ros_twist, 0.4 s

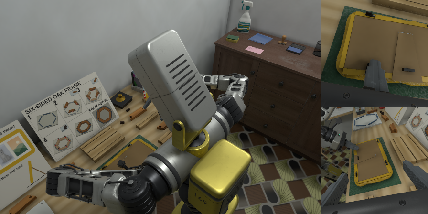R 411 -191 185, 2 88 -47, 100 -2 0, 110. L 311 95 41, 64 -1 -77, -2 -100 0, 0. Base. Camera -233 399 1014, 52 -52 -67, -72 -69 -3

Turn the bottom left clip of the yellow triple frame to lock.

right_twist: {linear: {x: 0.000, y: 0.000, z: 0.000}, angular: {x: 0.00, y: 0.00, z: 0.00}}
right_gripper: {position: 0.110}
left_twist: {linear: {x: 0.033, y: 0.004, z: 0.035}, angular: {x: 0.00, y: 0.00, z: 0.00}}
left_gripper: {position: 0.000}
cmd_vel: {linear: {x: 0.000, y: 0.000}, angular: {z: 0.000}}
